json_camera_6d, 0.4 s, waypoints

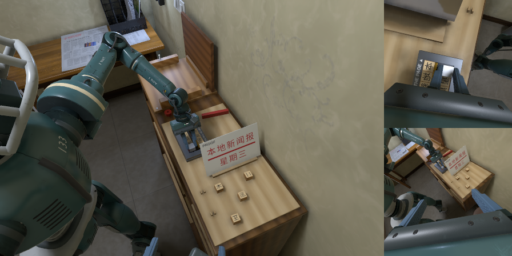R -8 218 435, 8 -14 99, 99 10 -7, 110. L -4 68 1010, 23 87 43, -92 33 -18, 25. Base. Camera 1697, -8 -67 -74
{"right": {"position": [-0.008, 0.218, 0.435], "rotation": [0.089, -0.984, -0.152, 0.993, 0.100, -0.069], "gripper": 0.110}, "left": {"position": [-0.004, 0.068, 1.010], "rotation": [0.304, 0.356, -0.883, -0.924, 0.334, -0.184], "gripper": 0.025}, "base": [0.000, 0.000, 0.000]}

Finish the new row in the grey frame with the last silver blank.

{"right": {"position": [-0.008, 0.218, 0.435], "rotation": [0.089, -0.984, -0.152, 0.993, 0.100, -0.069], "gripper": 0.110}, "left": {"position": [-0.003, 0.075, 1.018], "rotation": [0.305, 0.358, -0.883, -0.925, 0.334, -0.184], "gripper": 0.000}, "base": [0.000, 0.000, 0.000]}
